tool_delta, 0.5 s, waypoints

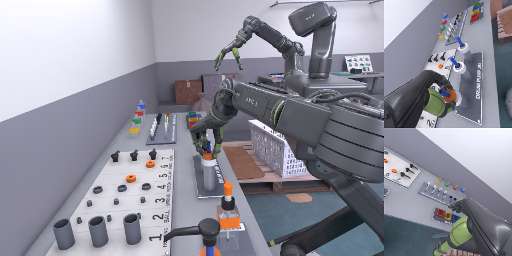R 180 78 1164, 0 100 0, -98 0 19, 96, tips 15 -12 123, 21 106 124, 4 106 125, -13 107 122, -28 104 102. L 40 289 633, 1 100 0, 68 0 -73, 26, tips 15 -26 124, 24 -67 125, 6 -68 125, -10 -43 56, -22 -42 51. Base. Camera 413, -1 31 95, 100 4 0

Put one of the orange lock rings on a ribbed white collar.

R500500500 L500500494498500499509t500505500i500495500m500495500r500501500l500500500 B500500500
